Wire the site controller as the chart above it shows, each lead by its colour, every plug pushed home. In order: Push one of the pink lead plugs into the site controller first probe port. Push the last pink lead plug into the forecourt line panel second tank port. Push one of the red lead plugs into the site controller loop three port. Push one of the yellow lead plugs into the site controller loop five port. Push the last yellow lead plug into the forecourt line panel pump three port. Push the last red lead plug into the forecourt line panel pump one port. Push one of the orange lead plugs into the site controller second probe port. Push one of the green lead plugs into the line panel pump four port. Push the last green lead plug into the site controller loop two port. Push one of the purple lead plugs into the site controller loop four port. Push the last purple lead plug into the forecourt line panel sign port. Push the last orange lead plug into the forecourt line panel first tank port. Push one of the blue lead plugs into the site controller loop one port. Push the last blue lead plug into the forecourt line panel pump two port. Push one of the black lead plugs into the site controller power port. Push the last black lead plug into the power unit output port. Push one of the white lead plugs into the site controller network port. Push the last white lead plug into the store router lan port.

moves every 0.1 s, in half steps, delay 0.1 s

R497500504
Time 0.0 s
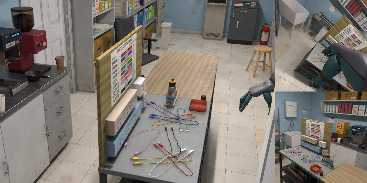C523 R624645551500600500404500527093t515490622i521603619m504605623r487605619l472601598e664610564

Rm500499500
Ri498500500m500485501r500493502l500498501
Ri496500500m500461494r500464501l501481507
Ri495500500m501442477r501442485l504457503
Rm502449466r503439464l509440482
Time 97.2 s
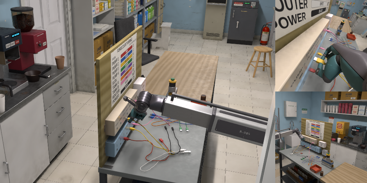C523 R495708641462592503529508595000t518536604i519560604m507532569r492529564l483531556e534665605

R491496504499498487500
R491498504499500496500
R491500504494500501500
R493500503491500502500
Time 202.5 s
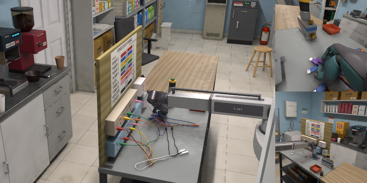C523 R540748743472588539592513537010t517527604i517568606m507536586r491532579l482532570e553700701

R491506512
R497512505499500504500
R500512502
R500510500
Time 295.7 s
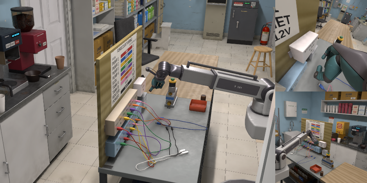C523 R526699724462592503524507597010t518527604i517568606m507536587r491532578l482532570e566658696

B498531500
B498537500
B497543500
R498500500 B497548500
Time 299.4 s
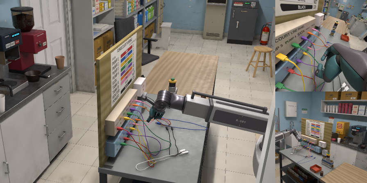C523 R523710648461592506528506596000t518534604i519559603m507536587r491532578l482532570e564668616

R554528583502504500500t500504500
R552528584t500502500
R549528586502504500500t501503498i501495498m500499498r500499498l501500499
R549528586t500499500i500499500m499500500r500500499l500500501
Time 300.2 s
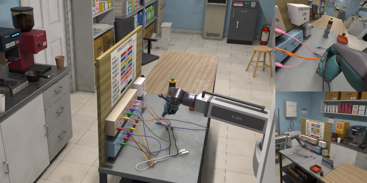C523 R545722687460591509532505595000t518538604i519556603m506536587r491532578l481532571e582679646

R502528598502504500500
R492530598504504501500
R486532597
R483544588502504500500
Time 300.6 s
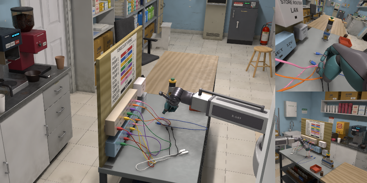C523 R545729709460591511534504594000t518539604i520556604m506537587r491532578l481532571e579685664

R484558568
R488568518502502500500
R492570472
R498550453
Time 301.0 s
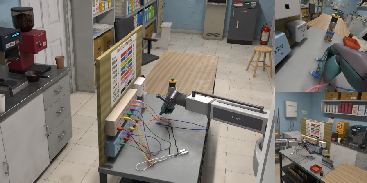C523 R543742718459591512535503593000t518539604i520557604m506537587r491532578l481532571e576697669

R505526456
R504512472
R500504490
R498502498
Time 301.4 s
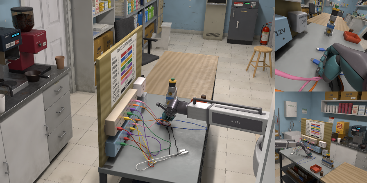C523 R544747710459590513536503593000t518539604i520557604m506537587r491532578l481532571e578700663

hold
hold
Rt499500499
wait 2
R498502500
hold
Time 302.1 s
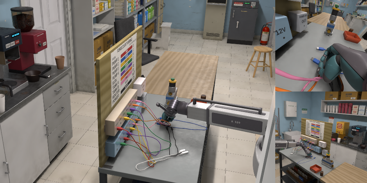C523 R543748710459591512536503593000t517539603i520557604m506537587r491532578l481532571e578700663

hold
Rt500500501
hold
R494504507500508500500
R486514519500522500500
R483518521500522500500t500496501i499504501
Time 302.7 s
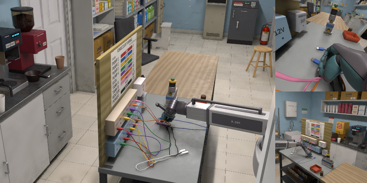C523 R542749712460591515543503590000t517539604i520557604m506537587r491532578l481532571e574701664

R489514514t500492501i498507501
R495508505t500487500i498510501
Rt500488500i499507501
R500502500t500491500
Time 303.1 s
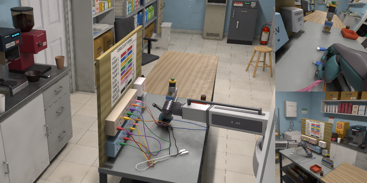C523 R541751714461591517547503588009t517527605i518566605m506537587r491532578l481532571e571703666

R500504500
R498506500t501499500
R498506500
R500508502t500502499
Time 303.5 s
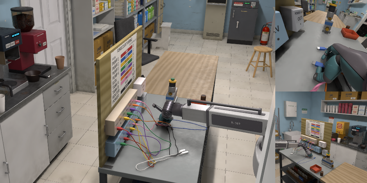C523 R541752713461591517547503588013t518524605i518567605m506537587r491532578l481532571e571704665

R500512502t500503499
R498512500t499503499
R498510500t499503500
hold
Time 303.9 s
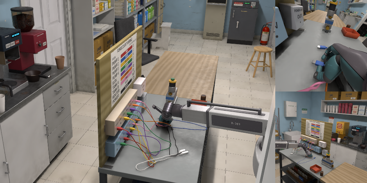C523 R541754713461591517547503588010t518527604i518567605m506537587r491532578l481532571e571706665

Rt500502500
R500502502t500502500
hold
hold
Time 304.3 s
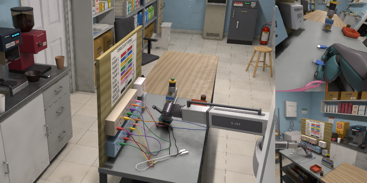C523 R541754714461591517547503588008t518529604i518567605m506537587r491532578l481532571e571706666

hold
R498494500t500501500i500499500
R498488500t500502499i500497499m500499499l501500499
R496490497502492498500t500501500i500499500m500499500l501500500
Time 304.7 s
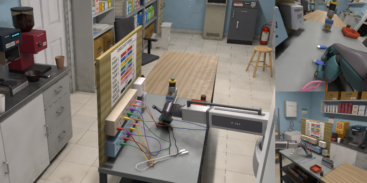C523 R541753714461591517547503588006t518530604i518566605m506536587r491532578l482532570e571705665

R497498495502484498500
R497506495500488500500m500500501
R498510498i500501500
R498512500t500499500
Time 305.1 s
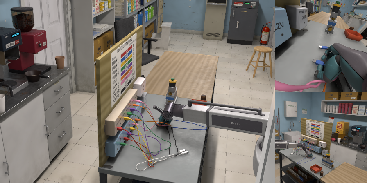C523 R540754713460591515540502592006t518530604i518565605m506536587r491532578l482532570e573706665

R500512502t499501500i500498500
R500510502t500505500i501495499
R500508500
R498508500i501496500
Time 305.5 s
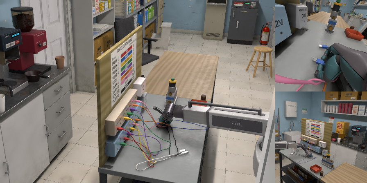C523 R540755713460591515540502592001t518533604i519562604m506536587r491532578l482532570e573707665

Rt499500500i500499500
Rt500505497i501494497m500500498r500499498l501500499
Rt500513493i502487492m500498496r500499496l501499497
Rt501518490i503482489m500498496l502499496
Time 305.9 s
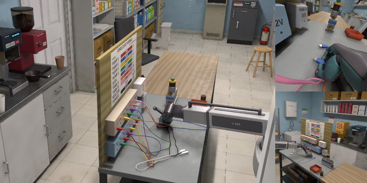C523 R540755713460591515540502592000t519534603i520559603m507535585r492531577l482532569e573707665

Rt501519490i503483489m500498496r500499496l502499496
R500500500m500498496r500499496l502500496
R500492500t502519489m500498496r500499496l501499496
R498486502t502519488m500499496r500499496l501499496
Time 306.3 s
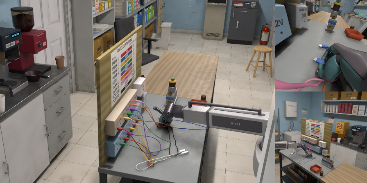C523 R540754713460591515540502592000t518535604i519558603m507533580r492530572l483531563e573706665

R498482502t502516491i503486491m500499496r500499496l501499496
R500476500t501511494i502490495m500499496r500499496l501500497
R500468500t501509495i502491496m500499496r500499496
R498462500i502491495m500499496r500499496l500501498
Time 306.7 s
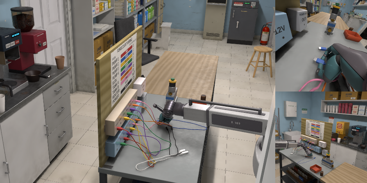C523 R540749713460591515540502592000t517535605i519559604m507531575r492529568l484530559e573701665

R498462502m500500497r500500496
R500476502
R500492500i500490494m500501498r500500497l500501499
hold
